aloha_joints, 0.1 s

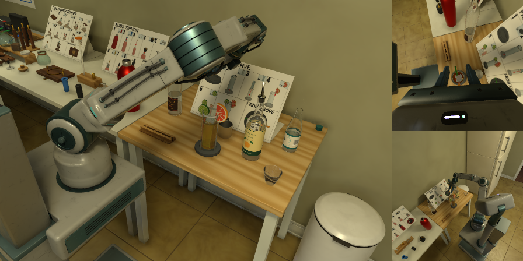R joints 70 51 76 89 -13 71 99, 564 -105 341, 8 59 -80, 99 -15 0, 40. Torso joints 599. Base. Camera -302 -602 774, 69 44 -57, 57 -82 4
[1.224, 0.896, 1.327, 1.559, -0.232, 1.231, 1.727, 0.36, 0.599, 0.000, 0.000, 0.000]

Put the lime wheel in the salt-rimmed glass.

[1.227, 0.902, 1.334, 1.544, -0.219, 1.243, 1.733, 0.36, 0.599, 0.000, 0.000, 0.000]
